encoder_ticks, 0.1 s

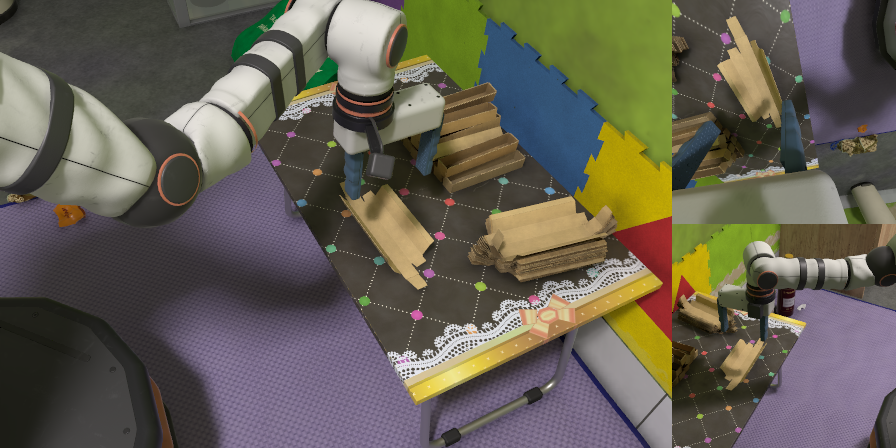R joints 27 19 68 19 -98 -57, 453 -346 415, -4 3 -100, -76 65 5, 96. Torso joints 409. Camera -59 -529 959, 61 25 -75, 37 -93 -1
2357,2268,2817,2260,931,1404,96,409

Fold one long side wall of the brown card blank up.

2353,2270,2825,2262,927,1406,96,386
